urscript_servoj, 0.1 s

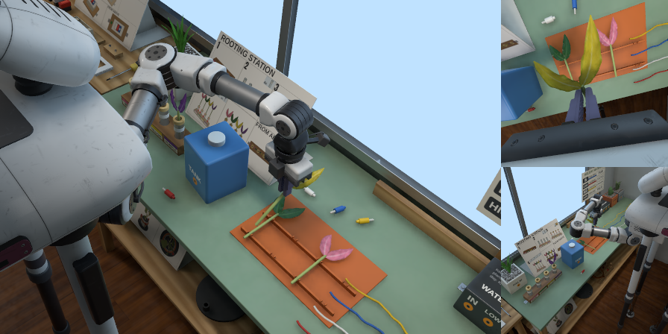R joints -43 98 79 124 80 94 102, 620 -133 237, 5 0 -100, -6 -100 0, 7. Torso joints 670. Base. Camera -20 -645 1156, 49 48 -72, 75 -66 6
servoj([-0.7481, 1.7063, 1.3867, 2.1562, 1.4014, 1.6405, 1.7722])
rq_move(240)
set_torso([0.670])
set_base([0.000, 0.000, 0.0000])

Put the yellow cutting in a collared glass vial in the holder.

servoj([-0.7517, 1.7053, 1.3852, 2.1575, 1.4009, 1.6403, 1.7740])
rq_move(255)
set_base([-0.004, 0.009, -0.0002])
